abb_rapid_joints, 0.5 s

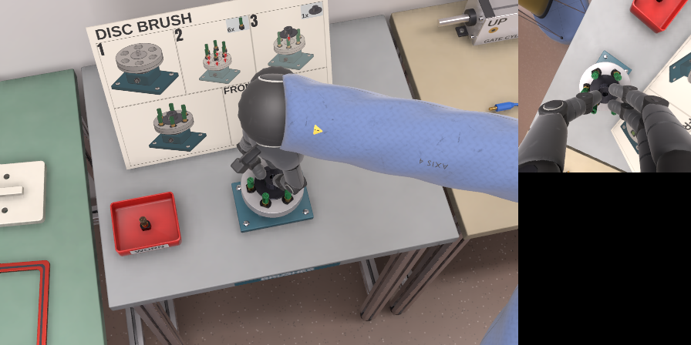R joints 147 33 -122 116 -73 43 135, 622 -161 1023, -1 0 -100, 86 51 -1, 10, tips 0 -17 176, 15 16 178, -15 16 177. Torso joints 418. Base. Camera 161 -58 2098, 40 -7 -92, -18 -98 -1
MoveAbsJ [147.4,32.5,-121.8,116.1,-72.8,43.2,135.4], vmax, fine, tool0;
g_MoveTo 10.5;
Set_thumb [0.0,-16.6,175.5];
Set_index [15.2,16.3,177.7];
Set_middle [-15.2,16.5,177.3];
Set_torso [418.5];
Set_base [0.0,0.0,0.0];

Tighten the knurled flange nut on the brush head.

MoveAbsJ [150.7,30.7,-126.5,116.1,-68.3,44.8,82.2], vmax, fine, tool0;
g_MoveTo 17.5;
Set_thumb [0.0,-20.6,176.5];
Set_index [15.2,19.5,178.3];
Set_middle [-15.2,19.5,178.0];
